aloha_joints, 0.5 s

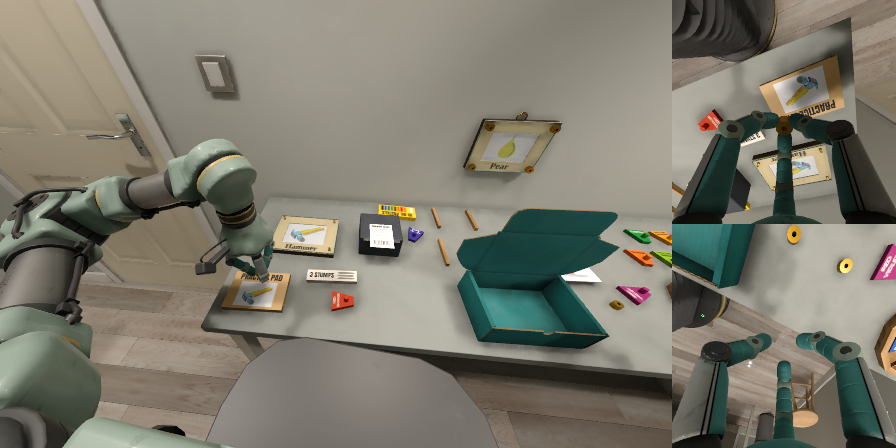R joints 130 88 -123 94 -129 120 -128, 363 -582 121, 0 0 -100, 5 -100 0, 34, tips 0 -25 146, 21 12 147, -21 13 146. L joints 82 52 -67 132 -132 133 136, 366 229 122, 0 0 -100, -26 97 0, 14, tips 0 15 146, 14 -7 146, -13 -7 146. Torso joints 262. Base. Camera 107 13 524, 73 13 -67, 17 -98 0
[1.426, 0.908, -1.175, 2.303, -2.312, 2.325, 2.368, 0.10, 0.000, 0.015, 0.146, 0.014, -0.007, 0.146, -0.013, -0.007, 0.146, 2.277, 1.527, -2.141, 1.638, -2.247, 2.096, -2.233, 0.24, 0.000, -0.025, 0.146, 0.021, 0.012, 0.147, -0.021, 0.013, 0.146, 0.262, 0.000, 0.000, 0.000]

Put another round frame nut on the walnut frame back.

[1.426, 0.908, -1.176, 2.302, -2.311, 2.325, 2.367, 0.00, 0.000, 0.008, 0.142, 0.004, -0.001, 0.141, -0.004, -0.001, 0.141, 2.134, 1.327, -2.137, 1.357, -2.065, 1.921, -2.283, 0.24, 0.000, -0.025, 0.146, 0.022, 0.012, 0.147, -0.021, 0.013, 0.147, 0.262, 0.000, 0.000, 0.000]
